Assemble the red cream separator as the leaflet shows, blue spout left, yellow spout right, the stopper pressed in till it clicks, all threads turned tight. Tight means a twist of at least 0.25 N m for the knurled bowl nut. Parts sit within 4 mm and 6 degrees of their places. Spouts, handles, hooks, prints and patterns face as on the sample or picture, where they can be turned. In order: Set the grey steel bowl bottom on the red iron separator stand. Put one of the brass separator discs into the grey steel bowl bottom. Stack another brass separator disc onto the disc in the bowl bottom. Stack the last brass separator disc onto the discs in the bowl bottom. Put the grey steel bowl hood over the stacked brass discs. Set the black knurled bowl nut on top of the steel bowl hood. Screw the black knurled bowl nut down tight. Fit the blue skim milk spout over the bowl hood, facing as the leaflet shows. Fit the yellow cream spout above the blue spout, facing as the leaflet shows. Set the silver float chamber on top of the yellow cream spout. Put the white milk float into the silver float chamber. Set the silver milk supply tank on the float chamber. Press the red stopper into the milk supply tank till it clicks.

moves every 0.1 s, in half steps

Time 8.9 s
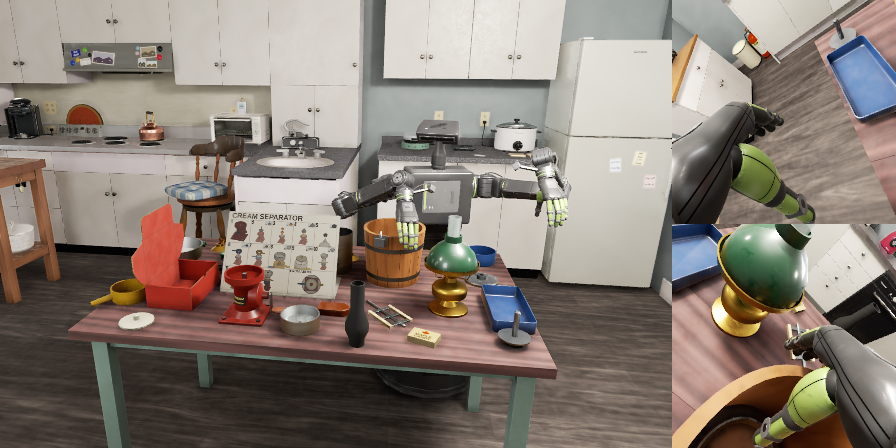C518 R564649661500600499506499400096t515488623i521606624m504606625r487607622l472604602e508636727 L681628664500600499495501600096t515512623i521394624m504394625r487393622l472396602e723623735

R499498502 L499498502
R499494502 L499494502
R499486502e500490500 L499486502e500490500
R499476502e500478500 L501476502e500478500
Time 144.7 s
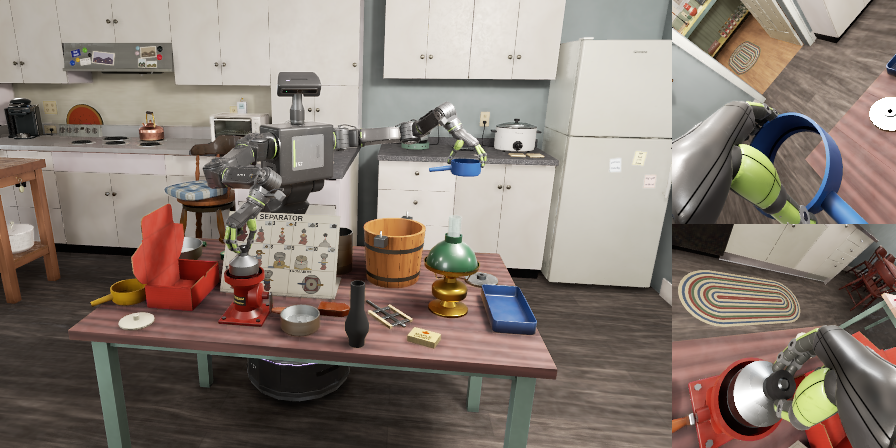C518 R428635605501600499417500445025t505525623i525564625m506566625r490541557l478541551e397593677 L628593734500600500410500544096t516519620i522390622m504391625r488395623l472397603e583574814

hold
Rt520530490r500502499l500501500
hold
R502498501500502500500
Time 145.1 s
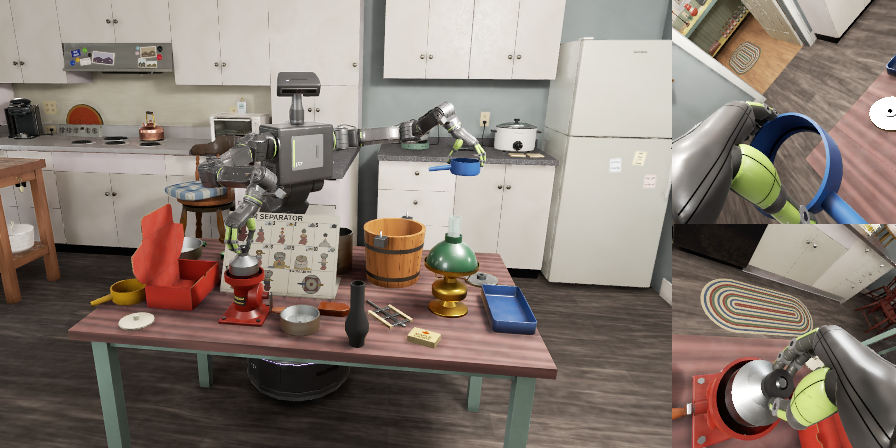C518 R427635605501600499431500428026t511524624i525565625m506565625r490543556l478542551e390593679 L627593735500600500410500544096t516519620i522390622m504391625r488395623l472397603e583574814

Rt509519496i498490497m500492497
R501496502t502503500i500498500m500498500r500499500
Rt500498500i500502500m500502500
R501496502500502500500t501497500i500504500m500504500
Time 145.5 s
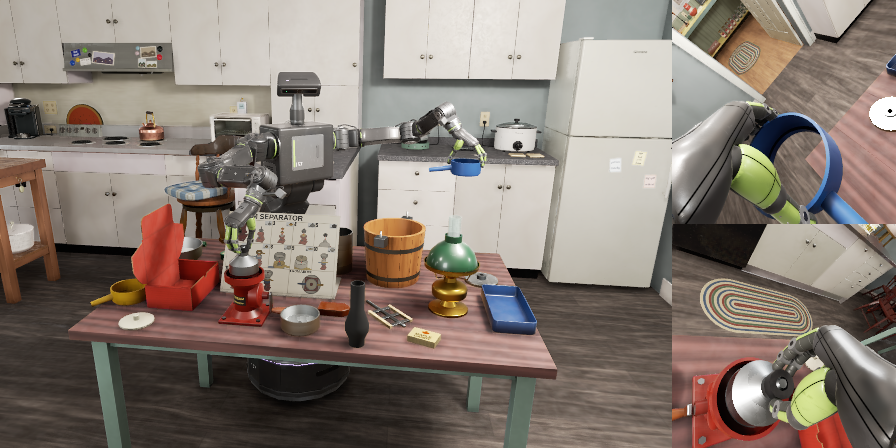C518 R427635605501600499430500428030t510522624i525567626m506568626r490542556l478542551e390593679 L628593734500600500410500544096t516519620i522390622m504391625r488395623l472397603e583574814

Rt502494499i500509499m500507499r500499502l500499501
R499496504500502500500t504490500i499513500m500513500r500499504l500498503
R497492503500500500500t503493500i499509500m500509500l501497505
R498480501500496500500t502485500i499516500m500517500r500499506l501499503
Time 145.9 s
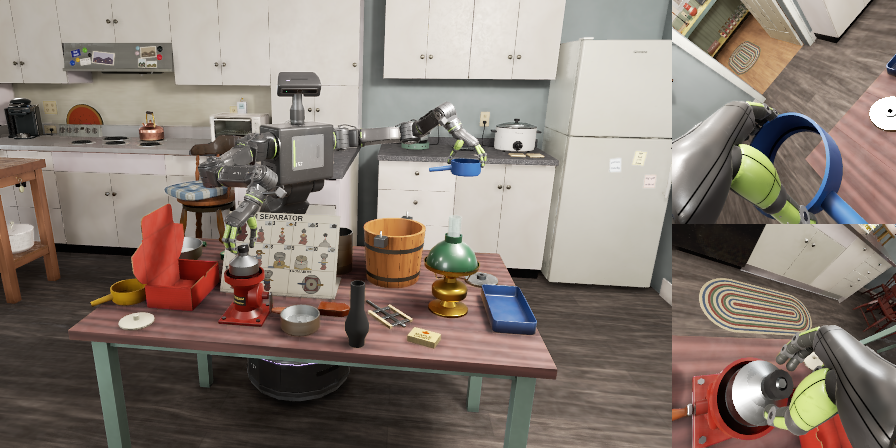C518 R428634605501600499430500428051t514513624i524579626m506579625r490541560l478539555e391593679 L628593734500600500410500544096t516519620i522390622m504391625r488395623l472397603e583574814

R503466505500490500500t501477500i500524500m500524500l501498503
R510450515500484500500t501478499i500524499m500525500r500500504l501499503
R523438529500476500500t501486499r500500502
R541434547500470500500r500500502
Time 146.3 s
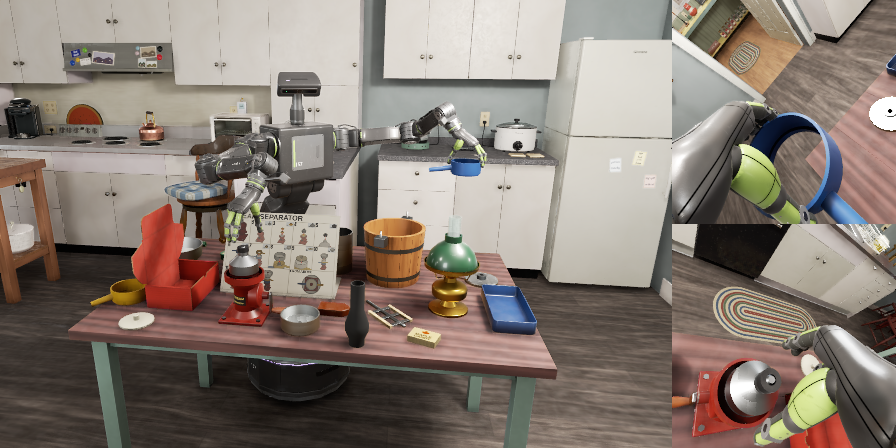C518 R431623609501600499441500419096t515489623i524605625m506606626r490541564l479538558e388590680 L628593734500600500410500544096t516519620i522390622m504391625r488395623l472397603e583574814

R555438561500466500500r500500502l500500501
R562444567500464500500
R565448570500464500500l500501501
R567454573502464501500
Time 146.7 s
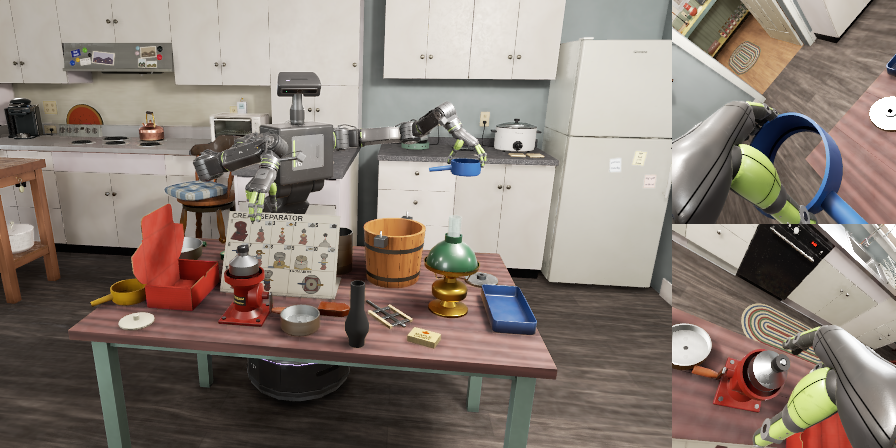C518 R445611624500600498465499406096t515488623i524605625m506607625r490541566l479539559e387588680 L628593735500600500410500544096t516519620i522390622m504391625r488395623l472397603e583574814

R566458575502464501500e517484492
R568462575502464499500l500500501
R570466578501464498500
R568472577500466500500
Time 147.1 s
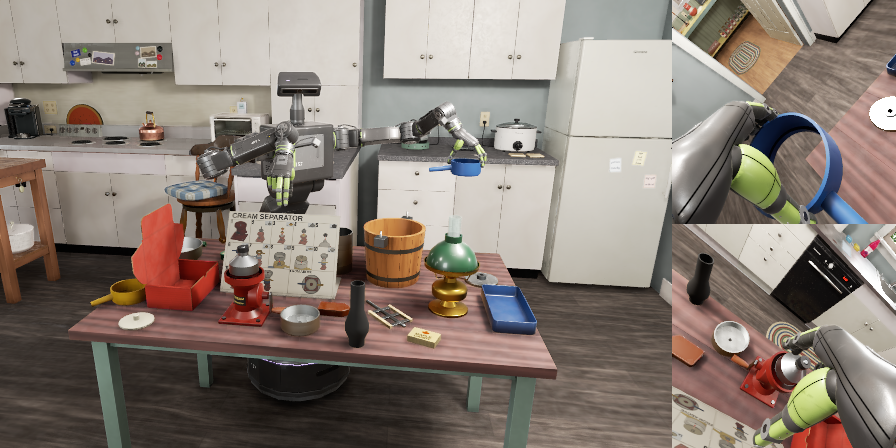C518 R460604641501600499492499400096t515488623i524605625m506607625r490541566l479539560e391585678 L628593734500600500410500544096t516519620i522390622m504391625r488395623l472397603e583574814

R564476574502468501500e532488488
R554480565502470501500e526474491
R543484554500476500500e519474493
R529490537501486498500e514480496 Le499498498
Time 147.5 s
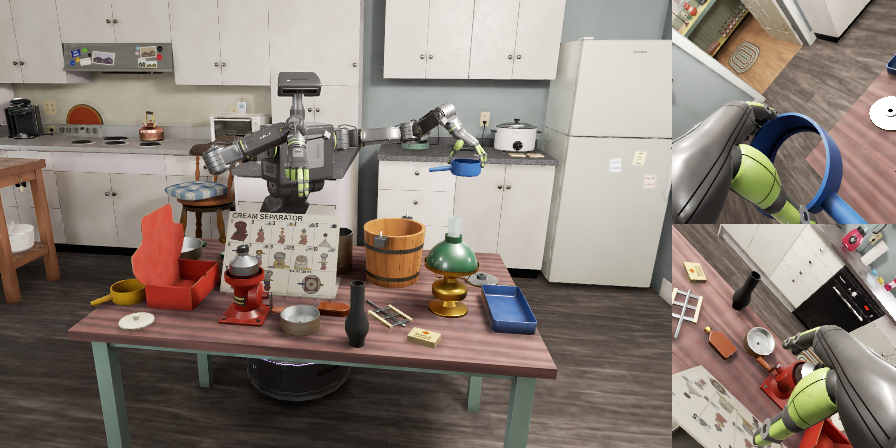C518 R472600654500600499512499401096t515488623i524605625m506607625r490541566l479539560e396581676 L628593735500600500410500544096t516519620i522390622m504391625r488395623l472397603e583574814

R517494521501492498500e509482498
R504498509e504494499
hold
hold
